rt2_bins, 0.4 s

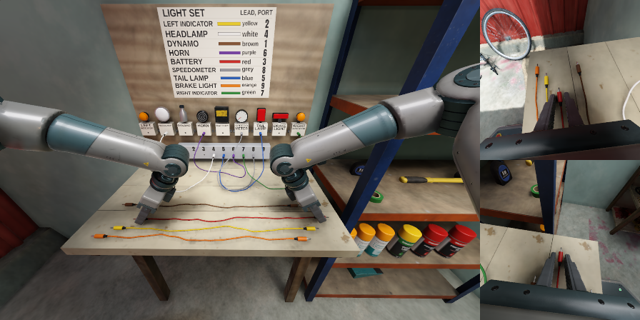R 508 -267 18, -1 -58 -82, -100 1 0, 22. L 505 318 19, -1 58 -82, 100 1 0, 22. Base. Camera 146 0 448, 86 -1 -51, -1 -100 0

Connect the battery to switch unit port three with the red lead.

0 128 127 128 128 127 128 254 128 128 128 128 128 128 254 128 128 128
